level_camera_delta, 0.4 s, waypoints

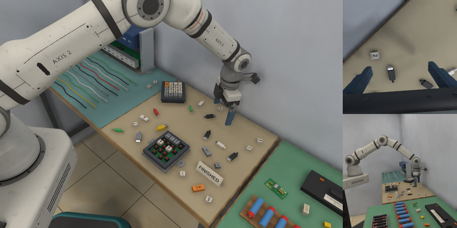R 215 609 656, -1 100 0, 22 0 -98, 109. Base. Camera 1479, 3 69 72, 100 -4 0

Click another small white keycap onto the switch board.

R514505514501496500501 B500500500
